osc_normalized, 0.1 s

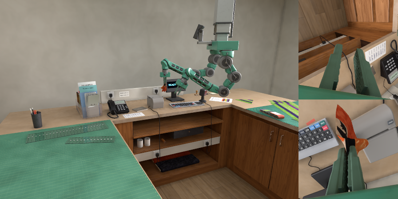R 560 -62 279, 0 0 -100, 96 27 0, 4. L 437 296 248, 45 30 -84, 88 -1 47, 22. Base. Camera 465 2154 688, 12 -96 -26, -99 -12 0

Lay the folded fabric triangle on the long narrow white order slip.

[0.000, 0.000, 0.000, 0.000, 0.000, 0.000, 0.88, 0.000, 0.000, 0.000, 0.000, 0.000, 0.000, 0.57, 0.072, 0.058, 0.017]
